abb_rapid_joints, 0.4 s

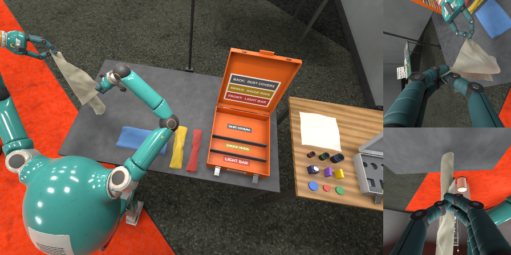R joints 127 60 -45 93 117 -80 -106, 502 2 322, 9 70 -71, -100 6 -7, 0, tips 0 0 144, 12 2 146, -12 3 146. L joints 141 65 -30 75 -79 105 -157, 520 159 496, 47 -59 -65, -61 31 -73, 0, tips 0 2 145, 12 -4 147, -12 -4 147. Torso joints 317. Base. Camera -51 -524 1124, 46 4 -89, 18 -98 5
T_ROB_R: MoveAbsJ [127.3,60.3,-45.5,93.1,116.5,-80.3,-105.7], vmax, fine, tool0;
T_ROB_R: g_MoveTo 0.0;
T_ROB_R: Set_thumb [0.0,0.3,144.0];
T_ROB_R: Set_index [11.5,2.0,145.7];
T_ROB_R: Set_middle [-11.5,2.8,146.1];
T_ROB_L: MoveAbsJ [141.4,65.5,-30.0,74.7,-79.3,105.4,-157.3], vmax, fine, tool0;
T_ROB_L: g_MoveTo 0.0;
T_ROB_L: Set_thumb [0.0,1.7,145.1];
T_ROB_L: Set_index [11.5,-3.9,146.5];
T_ROB_L: Set_middle [-11.5,-4.0,146.7];
Set_torso [317.1];
Set_base [0.0,0.0,0.0];

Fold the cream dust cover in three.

T_ROB_R: MoveAbsJ [135.0,60.1,-48.7,93.9,109.7,-84.4,-100.7], vmax, fine, tool0;
T_ROB_R: g_MoveTo 0.2;
T_ROB_R: Set_thumb [0.0,24.7,126.2];
T_ROB_R: Set_index [11.5,-18.1,134.5];
T_ROB_R: Set_middle [-11.5,-18.2,134.1];
T_ROB_L: MoveAbsJ [143.1,69.8,-34.3,80.0,-80.4,103.9,-149.7], vmax, fine, tool0;
T_ROB_L: g_MoveTo 0.6;
T_ROB_L: Set_thumb [0.0,-26.2,125.8];
T_ROB_L: Set_index [11.5,18.1,133.5];
T_ROB_L: Set_middle [-11.5,18.6,134.1];
Set_base [-0.2,-0.1,0.0];
